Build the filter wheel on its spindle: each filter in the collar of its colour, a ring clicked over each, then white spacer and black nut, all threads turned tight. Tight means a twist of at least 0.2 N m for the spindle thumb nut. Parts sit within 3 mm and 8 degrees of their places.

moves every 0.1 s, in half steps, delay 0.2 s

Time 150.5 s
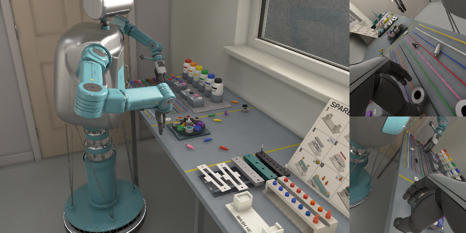C527 R493668544500600500501500600042t515518624i524575625m507575625e441607477 L487675686500600500458500591055t515488624i524418626m506418625e425601747

L500510500t500494500i500505500m500505500
L498528499
L498536499i500505500m500505500
L500528500t500496500i500506500m500505500
L500516500t500496500i500506500m500505500
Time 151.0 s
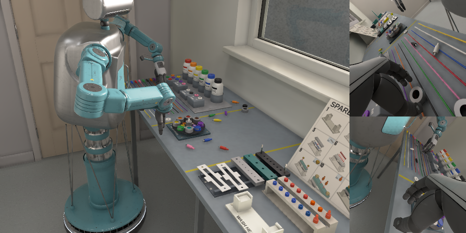C527 R493668544500600500501500600042t515518624i524575625m507575625e441607477 L487677686500600500458500591047t515484624i524422626m506422625e426601747

Li500506500m500505500
Lt500496500i500506500m500505500
Lt500496500i500506500m500505500
Lt500496500i500506500m500505500
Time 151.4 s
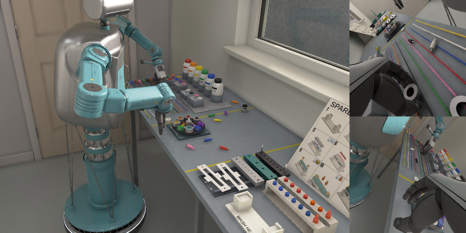C527 R493668544500600500501500600042t515518624i524575625m507575625e441607477 L487681686500600500459500591036t515480624i524429626m506427625e428602747

Lt500501500i500502500m500502500
Lt500495499i500503499
Lt501490498i499504498m500502499
Lt501486497i499506498m500504498
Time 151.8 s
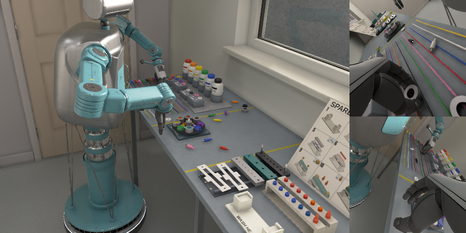C527 R493668544500600500501500600042t515518624i524575625m507575625e441607477 L487681686500600500458500591031t515479625i524434626m506432625e428602747

hold
Li499507498m500505498
hold
hold
